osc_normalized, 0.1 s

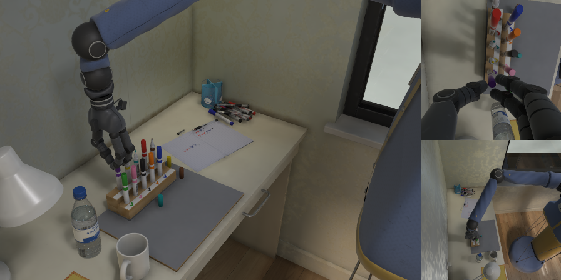R 855 -83 178, -7 -3 -100, -100 6 7, 9, tips 0 -18 177, 15 18 179, -15 9 176. Base. Camera 151 670 922, 39 -74 -56, -87 -48 3

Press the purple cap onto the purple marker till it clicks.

[0.000, 0.000, 0.000, 0.000, 0.000, 0.000, 0.76, 0.000, 0.000, 0.000, 0.000, 0.000, 0.000, 0.000, 0.021, 0.003, 0.000, 0.000, 0.000]
